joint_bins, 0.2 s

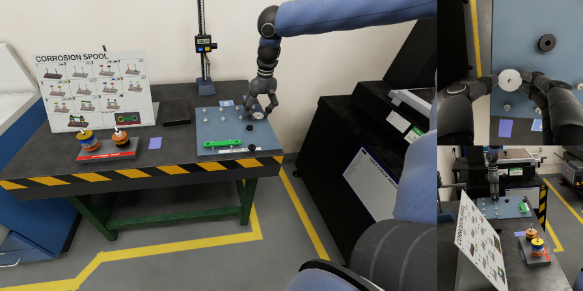R joints 126 54 -134 103 -72 16 56, 737 -474 30, 0 0 -100, 23 97 0, 40, tips 0 -34 176, 15 29 178, -15 29 178. Torso joints 510. Base. Camera 132 -38 530, 67 -27 -69, -38 -93 0

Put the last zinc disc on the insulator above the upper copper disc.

129 128 128 128 127 129 128 43 128 128 128 128 127 128 128 128 128 128 128 128 128
